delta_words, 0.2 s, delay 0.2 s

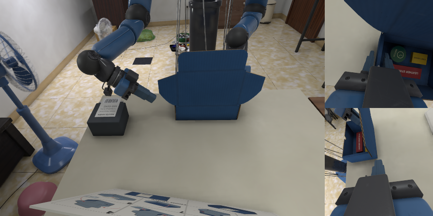R -71 394 512, 77 64 -4, -7 1 -100, 0. L 241 468 569, -4 86 -51, -100 -1 7, 28. Base. Camera 1323, -5 65 75, 100 8 0

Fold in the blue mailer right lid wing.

R right 23 near 7 cw 1 L down 35 away 1 tipaway 0 close 15 B500500500
